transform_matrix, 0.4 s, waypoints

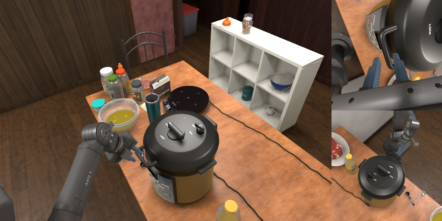R 255 186 396, 47 6 -88, 88 10 47, 28. Camera 149 -377 1115, 31 68 -67, 88 -47 -8
matrix: -0.111 0.876 0.469 0.255 0.994 0.096 0.056 0.186 0.004 0.472 -0.882 0.396; gripper: 0.028

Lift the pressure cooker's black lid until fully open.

matrix: -0.110 0.877 0.467 0.272 0.994 0.096 0.055 0.188 0.003 0.470 -0.883 0.364
